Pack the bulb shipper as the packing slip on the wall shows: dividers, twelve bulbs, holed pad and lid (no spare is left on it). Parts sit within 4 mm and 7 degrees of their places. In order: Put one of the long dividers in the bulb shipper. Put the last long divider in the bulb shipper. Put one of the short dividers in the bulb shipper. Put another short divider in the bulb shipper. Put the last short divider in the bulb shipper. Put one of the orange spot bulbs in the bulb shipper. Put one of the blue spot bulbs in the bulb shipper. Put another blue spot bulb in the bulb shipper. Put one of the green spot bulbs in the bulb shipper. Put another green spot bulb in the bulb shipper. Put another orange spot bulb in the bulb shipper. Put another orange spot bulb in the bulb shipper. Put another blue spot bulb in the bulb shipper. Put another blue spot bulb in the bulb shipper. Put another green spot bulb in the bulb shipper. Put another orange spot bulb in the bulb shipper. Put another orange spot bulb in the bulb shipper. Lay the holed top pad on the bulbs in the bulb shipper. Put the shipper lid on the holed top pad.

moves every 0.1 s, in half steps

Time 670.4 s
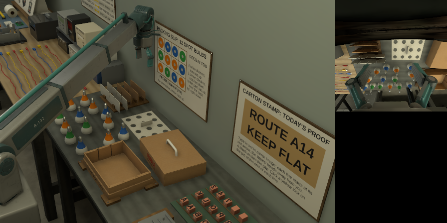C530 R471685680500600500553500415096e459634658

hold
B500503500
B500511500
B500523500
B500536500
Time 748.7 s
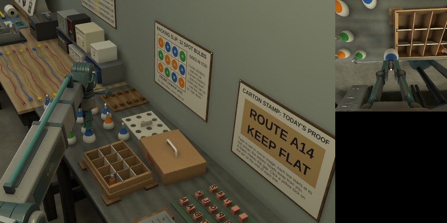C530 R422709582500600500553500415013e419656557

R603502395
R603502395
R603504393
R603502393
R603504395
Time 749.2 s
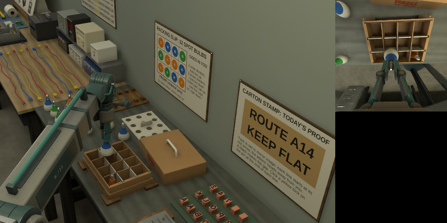C530 R443710561500600500553500415013e435657538

R596502400
R587504412
R567502430
R548502451
R529500472
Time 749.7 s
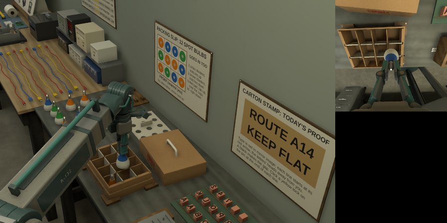C530 R458710545500600500553500415013e448658523

hold
hold
hold
hold
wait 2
R500512500
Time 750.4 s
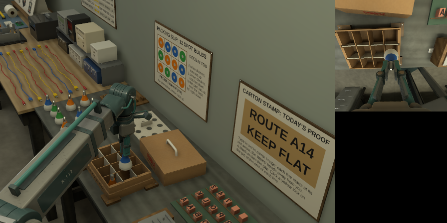C530 R460710543500600500553500415013e449658521

R502528500
R502558500
R502584500
R502598500
R500600500
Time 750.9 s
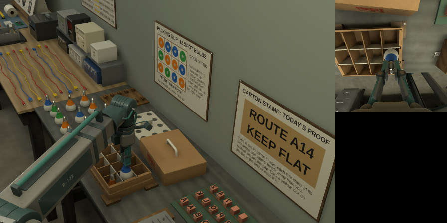C530 R461723543500600500553500415013e449667521

R500582500
R500560500
R500534500
R500516500500500500515
hold
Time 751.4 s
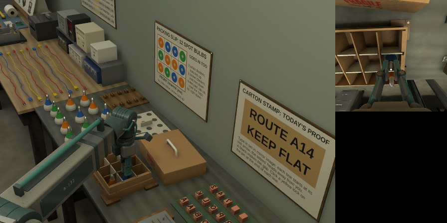C530 R461733543500600500553500415013e449677521

hold
hold
hold
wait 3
R500488500
R500474500
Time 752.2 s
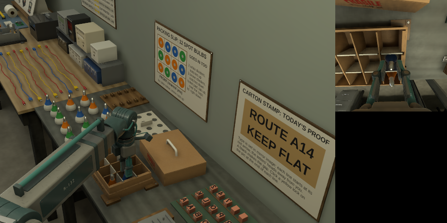C530 R461733543500600500553500415028e449676521

R499446506
R496426519
R493426553
R488440590
R484464623
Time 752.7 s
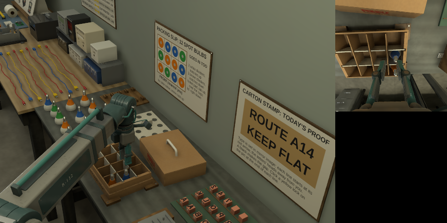C530 R460721549500600500553500415028e449667527

R482484640500500500508
R481496644
R479502644
R479504644
R479504646
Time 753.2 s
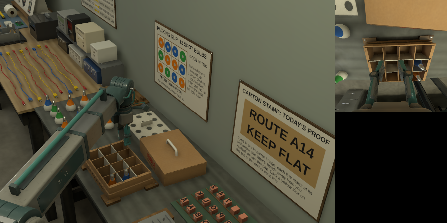C530 R456719577500600499553499415036e447665554

R481504646
R481504646
R481506644
R481506642
R482504636
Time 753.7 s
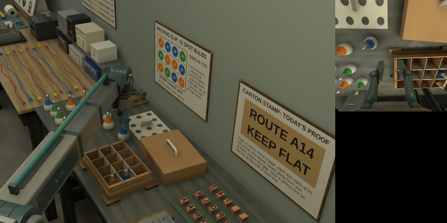C530 R452720605500600499553499415036e445665581

R482504621
R486502595
R489502566
R495500539
R498500518
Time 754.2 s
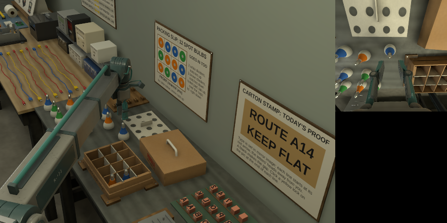C530 R450721623500600500553499415036e443666599

hold
hold
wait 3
R500512500
R500526500
R500550500
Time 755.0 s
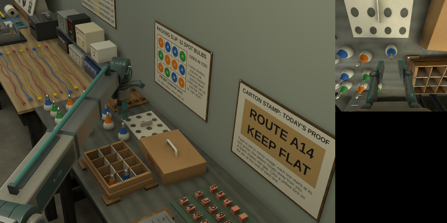C530 R450722624500600500553500415036e444667600

R502566500
R502566500
R500552500500500500464
R500534500
hold
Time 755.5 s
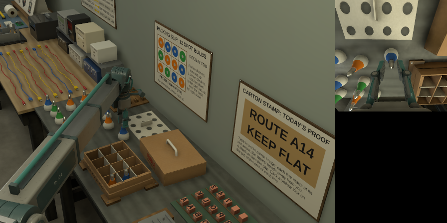C530 R450733624500600500553500415026e444676600

R500508500
R500504500
hold
hold
R500492500
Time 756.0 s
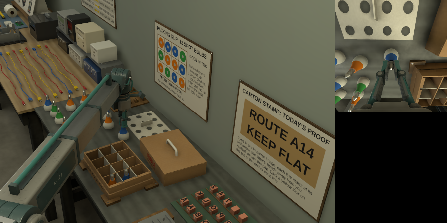C530 R450734624500600500553500415013e444677600

R500476500
R500444500
R499412496
R497388478
R496384452
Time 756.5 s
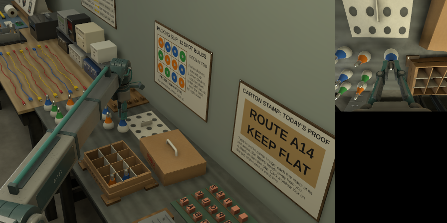C530 R450720622500600500553500415013e444667599

R491402416
R487432387
R484464365
R483486355
R482496351
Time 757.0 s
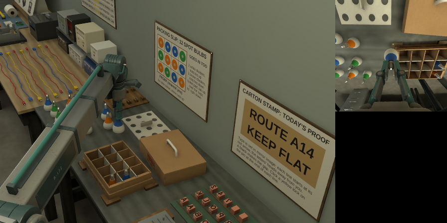C530 R447709600500600500553500415013e441656579

R482500351
R484502349
R484504349
R484504349
R482504351
